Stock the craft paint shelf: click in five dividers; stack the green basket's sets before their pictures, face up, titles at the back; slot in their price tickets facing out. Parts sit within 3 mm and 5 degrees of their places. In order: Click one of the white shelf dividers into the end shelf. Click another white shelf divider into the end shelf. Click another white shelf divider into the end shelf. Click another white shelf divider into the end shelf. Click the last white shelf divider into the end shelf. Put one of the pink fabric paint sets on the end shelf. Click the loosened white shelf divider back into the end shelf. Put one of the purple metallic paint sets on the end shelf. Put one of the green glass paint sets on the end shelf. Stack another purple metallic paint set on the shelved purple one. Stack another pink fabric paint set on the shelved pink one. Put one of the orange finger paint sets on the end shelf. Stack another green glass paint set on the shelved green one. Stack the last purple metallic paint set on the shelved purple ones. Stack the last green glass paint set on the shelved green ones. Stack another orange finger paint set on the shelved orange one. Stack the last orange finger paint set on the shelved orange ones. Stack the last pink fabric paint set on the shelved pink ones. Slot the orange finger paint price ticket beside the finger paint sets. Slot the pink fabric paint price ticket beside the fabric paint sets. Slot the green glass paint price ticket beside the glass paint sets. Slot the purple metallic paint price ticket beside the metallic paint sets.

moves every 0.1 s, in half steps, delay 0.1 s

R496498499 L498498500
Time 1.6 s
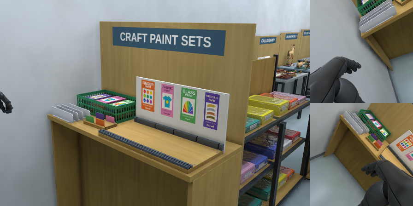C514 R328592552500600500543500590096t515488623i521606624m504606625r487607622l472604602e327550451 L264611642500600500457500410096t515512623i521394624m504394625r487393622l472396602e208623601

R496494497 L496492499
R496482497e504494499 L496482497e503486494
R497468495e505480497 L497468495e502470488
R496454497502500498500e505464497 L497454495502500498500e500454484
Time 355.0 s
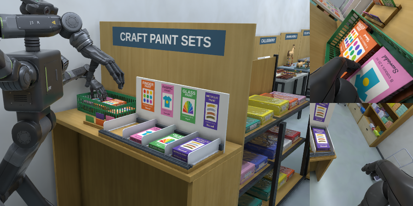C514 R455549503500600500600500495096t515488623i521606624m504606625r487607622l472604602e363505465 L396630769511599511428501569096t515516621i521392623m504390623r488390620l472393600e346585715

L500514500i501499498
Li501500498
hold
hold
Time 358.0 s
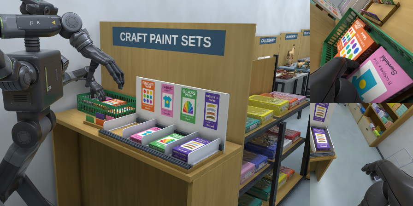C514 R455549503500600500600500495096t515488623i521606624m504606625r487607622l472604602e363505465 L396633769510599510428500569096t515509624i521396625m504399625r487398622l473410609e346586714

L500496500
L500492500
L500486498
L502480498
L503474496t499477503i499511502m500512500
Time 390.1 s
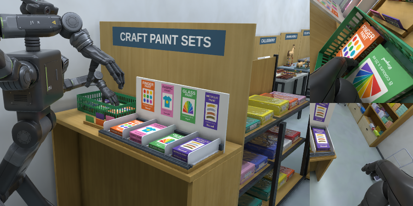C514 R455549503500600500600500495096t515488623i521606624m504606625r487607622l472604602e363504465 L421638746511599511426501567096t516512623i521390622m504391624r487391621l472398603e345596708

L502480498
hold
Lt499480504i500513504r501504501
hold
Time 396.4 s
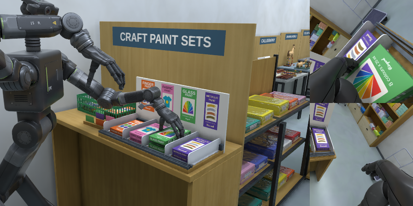C514 R456549503500600500600500495096t515488623i521606624m504606625r487607622l472604602e362504465 L519631598514599510427503568096t515514622i521391622m504392624r487393622l472398603e433600654

L498512502
L498506502
hold
hold
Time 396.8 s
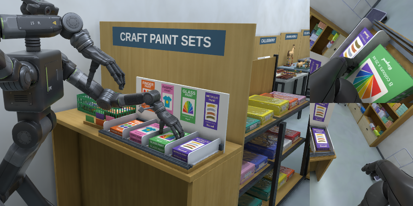C514 R456549503500600500600500495096t515488623i521606624m504606625r487607622l472604602e362504465 L519635598514599510427503568096t515514622i521391622m504392624r487393622l472398603e432601654

Lt500479504m500503500r500505501
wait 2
Lt500490502i500507502m500501500r500502501
Lt500501500i500501500m500500501r500500501
Li500499500m500499500r500499500l500499500
Lt500502499i500498499m500498499r500499499l500498499
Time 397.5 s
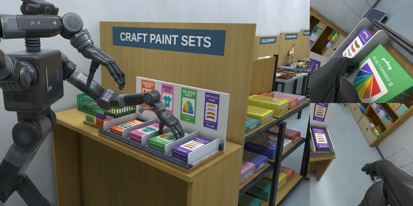C514 R456549503500600500600500495096t515488623i521606624m504606625r487607622l472604602e362504465 L519635598513599510427503568096t515515622i521390622m504391624r487392622l472398603e432601654

Lt500502499i500498499m500498498r500498498
Lt500502498i500499498m500497497r500498498l500497498
Lt500503498i500498499m500496498
L500496502i500499500m500495498
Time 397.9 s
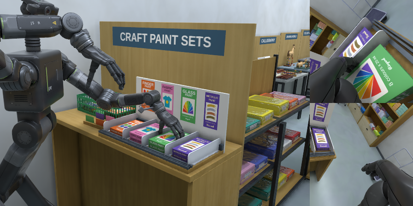C514 R456549503500600500600500495096t515488623i521606624m504606625r487607622l472604602e362504465 L519635598513599510427503568096t515515621i521388620m504391622r487390620l472396603e432601654

Lt499505498m500494498r500499500
Li500501500
L498494502498502498500t499506497i500501500m499493497
L498492502497502495500
L498488502495502493500t499507497m500492497
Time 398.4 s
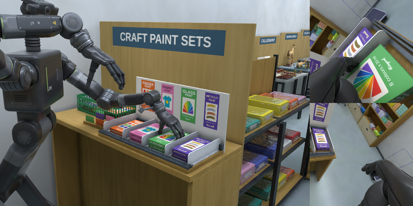C514 R456549503500600500600500495096t515488623i521606624m504606625r487607622l472604602e362504465 L519635598513599510427503568096t516515621i521387620m504391622r487388620l473397603e432601654

L495482503493502493500m500491497
L495476503493502493500t498508497m500490497
L495470503495502493500m500490497
L495470503
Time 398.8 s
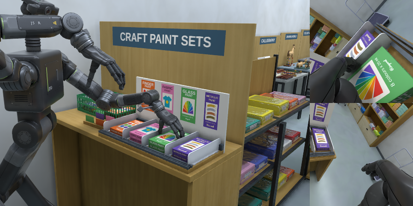C514 R456549503500600500600500495096t515488623i521606624m504606625r487607622l472604602e362504465 L519633598518598506428509569096t515516620i521387620m504387620r487388620l473397603e431602656

L497460504t499508496
L497446504m500505502
L497440506500500502500m500507503
L497448504t502503499r500498499l499496497
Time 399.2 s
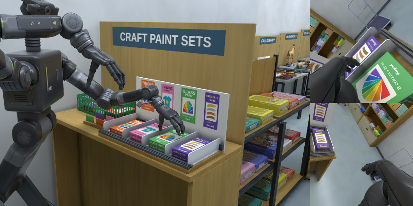C514 R456549502500600500600500495096t515488623i521606624m504606625r487607622l472604602e362504465 L519625598520598505428511569096t514520618i521387620m504382619r487388620l473397603e432601657

L498464502t503497502m500502501r500498498l500496497
Lt503496502
Lt499496502l500496497
Lm500499500
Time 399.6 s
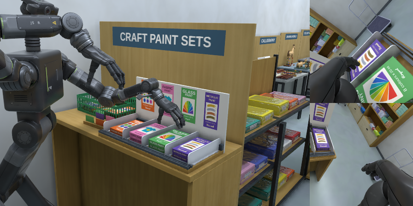C514 R456549503500600500600500495096t515488623i521606624m504606625r487607622l472604602e363504465 L519618598519598505428511569096t517521619i521387620m504388622r487387618l473396602e434598657

Lr501500500
Ll499496497
L495492505
L490486511
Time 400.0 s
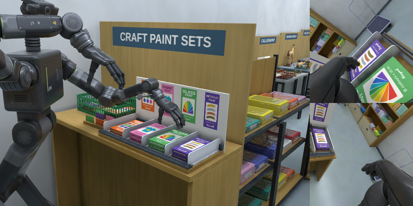C514 R456549503500600500600500495096t515488623i521606624m504606625r487607622l472604602e362504465 L519618598519598505428511569096t515519620i521387620m504387622r488386618l473395602e434598657

L478482529l499496497
L463480549
L443482575
L427486595502500502500l499496497
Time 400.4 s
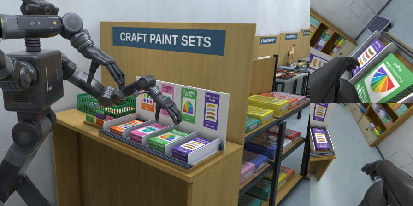C514 R456549502500600500600500495096t515488623i521606624m504606625r487607622l472604602e362504465 L514614605519598505428511569096t515519620i521387620m504387622r488386618l473394601e432599662

L417492608
L414494611501500504500
L414496611l499496497
L412496613501498504500
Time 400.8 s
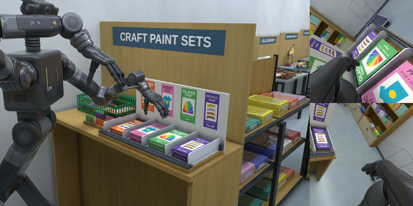C514 R455549503500600500600500495096t515488623i521606624m504606625r487607622l472604602e362505465 L498613625518598506428509569096t515519620i521387620m504387622r488386618l473394601e420603680

L412496613
L414496611501500504500l499496497
L416496612e393468588
L416496612501500504500l499496497e386458581
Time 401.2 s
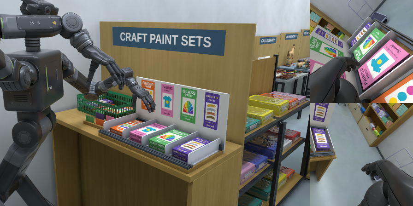C514 R455549503500600500600500495096t515488623i521606624m504606625r487607622l472604602e362505465 L480612648517598506428508569096t515519620i521387620m504387622r488386618l473393600e402601700

L416496614l499496497e379450572
L418496614502500502500e375452556
L418498614502500502500e377474530
L418498614502500502500e387500503
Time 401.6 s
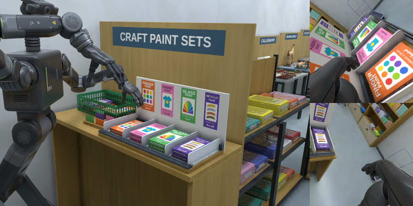C514 R455549503500600500600500495096t515488623i521606624m504606625r487607622l472604602e362505465 L464612670516598507428507569096t515519620i521387620m504387622r488386618l472391599e378592714

L420498614e399518482
L420496616501500504500e413522474
L420498616
L420500616
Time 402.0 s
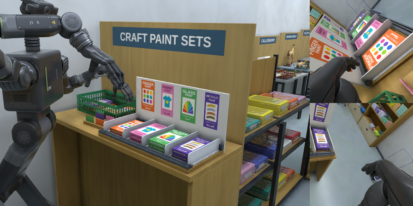C514 R455548503500600500600500495096t515488623i521606624m504606625r487607622l472604602e362505465 L447611692515599507428506569096t515519620i521387620m504387622r488386618l472391599e357594712

L419500618
L421498618503500505500
L423500619503498505500
L425500619
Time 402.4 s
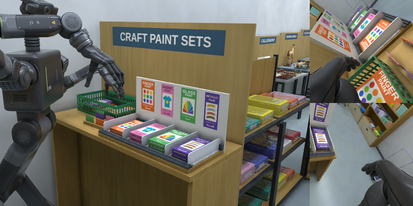C514 R455549503500600500600500495096t515488623i521606624m504606625r487607622l472604602e362505465 L431610715514599509428504569096t515519620i521387620m504387622r488386618l472391599e346596708

L425500621
L425500619501498504500
L425500619
L423500619
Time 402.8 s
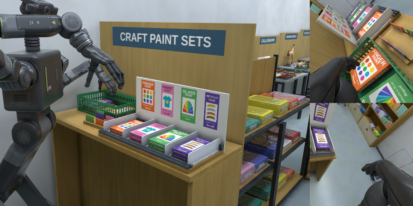C514 R455549503500600500600500495096t515488623i521606624m504606625r487607622l472604602e363504465 L416610738512599509427503569096t515519620i521387620m504387622r488386618l472391599e342594708

L424502617502498502500
L428504611
L439508595504498503500
L452514572
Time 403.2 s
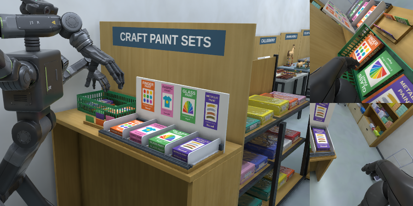C514 R455549503500600500600500495096t515488623i521606624m504606625r487607622l472604602e363504465 L402611761512599510427502568096t515519620i521387620m504387622r488386618l472391599e343586713

L469516546
L485514524
L495508509502500502500
L498504502
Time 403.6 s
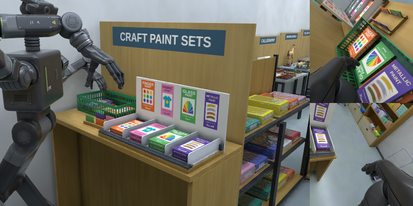C514 R455549503500600500600500495096t515488623i521606624m504606625r487607622l472604602e363504465 L396614770511599511427501568096t515519620i521387620m504387622r488386618l472391599e346582716

hold
hold
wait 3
L505498495
L505498493
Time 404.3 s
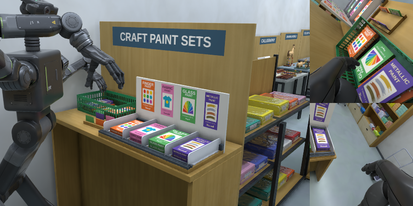C514 R455549503500600500600500495096t515488623i521606624m504606625r487607622l472604602e363504465 L396614770510599511427500568096t515519620i521387620m504387622r488386618l472391599e346581717

hold
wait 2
Lm500501500l499497498
Lt500499501i498502501m500512502r500507502
Lt500496502i496504502m500542493r500536501l501517507
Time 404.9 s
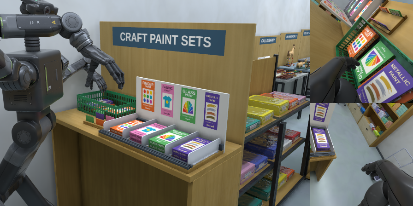C514 R455549503500600500600500495096t515488623i521606624m504606625r487607622l472604602e363504465 L396614769510599511427500568096t515519620i521387620m504387622r488386618l472391599e345582716

Lt500494503i495506503m501563468r501566478l505552504
Lt500494503i496505503m502553454r502563452l507569478
Lm502527462r501537453l505551455
Lm501507485r500508471l503521462
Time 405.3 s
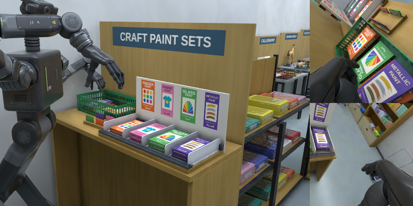C514 R455549503500600500600500495096t515488623i521606624m504606625r487607622l472604602e363504465 L396614769510599511427500568079t515514622i516392623m505449594r489451598l476440602e345582716

Lm500502493r501500489l501502482
Ll500500494
Ll500500496
Lr500500498l500499497
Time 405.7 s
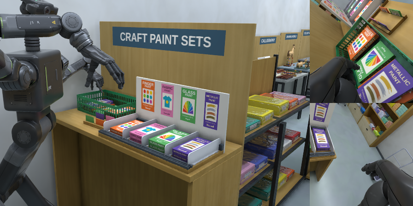C514 R455549503500600500600500495096t515488623i521606624m504606625r487607622l472604602e363504465 L396614769510599511427500568071t515512623i516396624m506457575r490460568l479461563e345582716

Ll500500499
hold
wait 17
L502492498500498500500
L502486498500494500500
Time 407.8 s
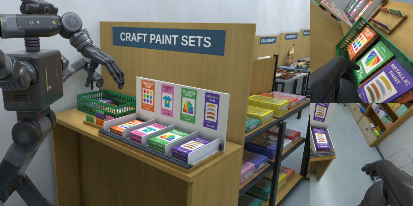C514 R455549503500600500600500495096t515488623i521606624m504606625r487607622l472604602e363504465 L396614769510599511427500568071t515512623i516396624m506457574r490460566l478461560e345582716

L503478496500482500500e484500496
L501474496500470502500
L501474496500454502500
L501476496498442502500
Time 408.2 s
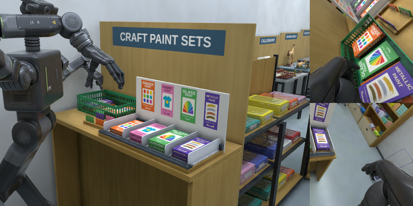C514 R455549503500600500600500495096t515488623i521606624m504606625r487607622l472604602e363504465 L396610769508599512417500557071t515512623i515396624m506457574r490460566l478461560e343582715

L503480496498432500500
L502480498498430500500
L500482498500430500500
L500482498500430500500
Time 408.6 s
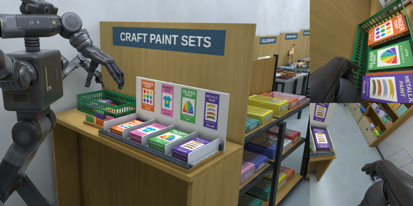C514 R455549503500600500600500495096t515488623i521606624m504606625r487607622l472604602e363504465 L395607769502599513401500514071t515512623i515396624m506457574r490460566l478461560e337588710

L503484496498438500500
L502486498498446500500
L502490498498462500500
L502494498500476500500
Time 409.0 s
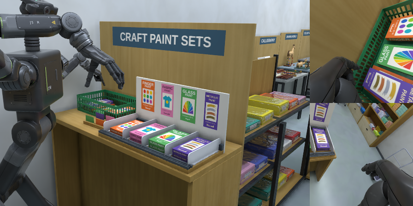C514 R455549503500600500600500495096t515488623i521606624m504606625r487607622l472604602e363504465 L395604769496599512404500473071t515512623i515396624m506457574r490460566l478461560e334592705

hold
hold
hold
B503497498
